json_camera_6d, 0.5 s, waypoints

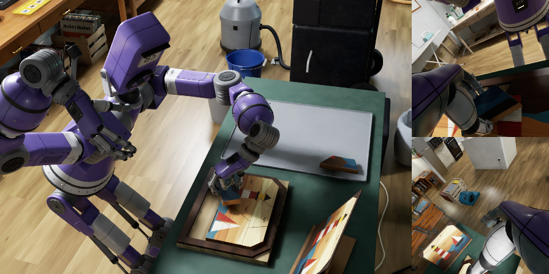R -171 -19 1134, 78 24 58, 15 83 -54, 96, tips 15 -12 123, 21 106 124, 4 106 125, -13 107 122. L 67 158 1587, 3 81 58, 98 -14 15, 49, tips 14 -14 124, 23 -78 125, 6 -78 125, -10 -43 56. Base. Camera 1151, -4 -80 -59
{"right": {"position": [-0.171, -0.019, 1.134], "rotation": [0.611, -0.508, -0.607, 0.146, 0.826, -0.544], "gripper": 0.096, "thumb": [0.015, -0.012, 0.123], "index": [0.021, 0.106, 0.124], "middle": [0.004, 0.106, 0.125], "ring": [-0.013, 0.107, 0.122]}, "left": {"position": [0.067, 0.158, 1.587], "rotation": [-0.203, -0.567, 0.798, 0.979, -0.142, 0.148], "gripper": 0.049, "thumb": [0.014, -0.014, 0.124], "index": [0.023, -0.078, 0.125], "middle": [0.006, -0.078, 0.125], "ring": [-0.010, -0.043, 0.056]}, "base": [0.000, 0.000, 0.000]}

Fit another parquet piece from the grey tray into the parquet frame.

{"right": {"position": [-0.171, -0.019, 1.134], "rotation": [0.611, -0.508, -0.607, 0.146, 0.826, -0.544], "gripper": 0.096, "thumb": [0.015, -0.012, 0.123], "index": [0.021, 0.106, 0.124], "middle": [0.004, 0.106, 0.125], "ring": [-0.013, 0.107, 0.122]}, "left": {"position": [0.067, 0.158, 1.587], "rotation": [-0.204, -0.566, 0.799, 0.978, -0.143, 0.148], "gripper": 0.034, "thumb": [0.016, -0.036, 0.120], "index": [0.022, -0.067, 0.124], "middle": [0.006, -0.067, 0.122], "ring": [-0.010, -0.043, 0.056]}, "base": [0.003, 0.010, -0.054]}
